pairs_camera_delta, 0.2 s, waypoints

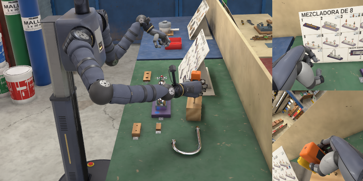R 283 -42 1558, 27 -22 94, 96 7 -26, 36, tips 19 21 124, 21 72 125, 4 72 125, -13 72 122, -28 71 109. L 169 -266 2064, 15 99 -7, -98 14 -17, 11, tips 18 -29 106, 17 -66 108, 6 -44 74, -10 -40 66, -21 -39 59. Base. Camera 838, -6 -90 -43

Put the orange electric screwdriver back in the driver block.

R: position x=-2 y=+3 z=+2 rotation rx=-0.2 ry=+0.1 rz=+0.0 grip=-15 thumb thumb_x=+1 thumb_y=+32 thumb_z=-11 index index_x=-1 index_y=-19 index_z=-5 middle middle_x=+1 middle_y=-7 middle_z=-2 ring ring_x=+1 ring_y=-5 ring_z=-1 little little_x=+0 little_y=-2 little_z=+0 | L: position x=-2 y=-1 z=+1 rotation rx=+0.0 ry=+0.1 rz=-0.1 grip=+1 thumb thumb_x=+0 thumb_y=+1 thumb_z=+0 index index_x=+0 index_y=+0 index_z=+0 middle middle_x=+0 middle_y=+0 middle_z=+0 ring ring_x=+0 ring_y=+0 ring_z=+0 little little_x=-1 little_y=+0 little_z=+0 | base forward=+0 left=+0 turn_left=+0.0
